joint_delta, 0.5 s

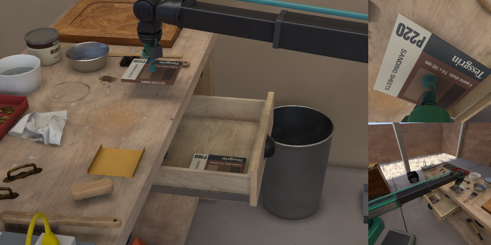R joints 52 94 240 241 0 -94 -141, 645 -754 221, 0 -1 -100, -100 2 0, 0. Torso joints 567. Camera 1382 674 1032, -43 -73 -53, -85 53 -5

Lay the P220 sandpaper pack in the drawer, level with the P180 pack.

R513506437437500494487500
